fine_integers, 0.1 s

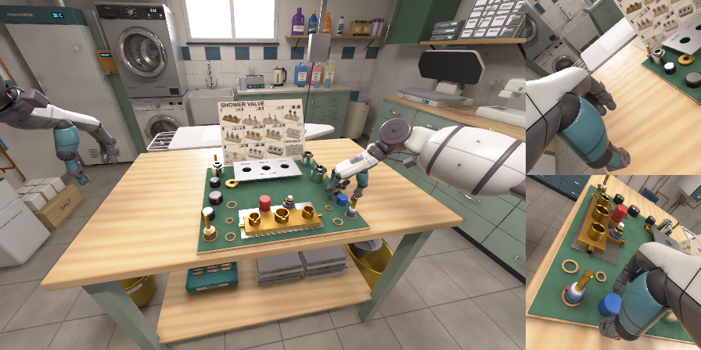R 717 -385 43, 0 0 -100, 26 97 -1, 35, tips 21 20 154, 21 96 155, 8 55 93. L 722 318 236, 1 0 -100, -98 18 -1, 75, tips 21 -11 154, 30 -105 155, 6 -106 154. Base. Head -10 33. Camera 238 -15 481, 83 -14 -55, -17 -99 0
71744,-38525,4312,-4038,-31130,84,3514,2084,1991,15371,2134,9627,15469,847,5462,9270,72176,31783,23591,-20147,24090,-116,7453,2141,-1068,15358,2977,-10546,15487,595,-10575,15445,0,0,0,-1731,5765

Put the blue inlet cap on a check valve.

71763,-38493,4138,-4040,-31155,72,3492,2102,1987,15372,2108,9656,15467,889,5487,9231,72150,31809,23599,-20149,24089,-115,7508,2156,-1028,15358,2973,-10568,15486,595,-10596,15449,9,-12,1,-1731,5787
